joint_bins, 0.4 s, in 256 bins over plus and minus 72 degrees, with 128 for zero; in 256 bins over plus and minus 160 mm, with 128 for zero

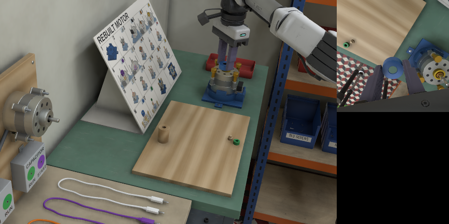R joints -62 112 74 115 63 95 85, 644 -7 184, 0 0 -100, 61 -80 0, 34. Torso joints 589. Camera 635 1193 737, 11 -84 -53, -98 -18 8

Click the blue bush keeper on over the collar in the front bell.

151 128 130 125 129 128 108 55 128
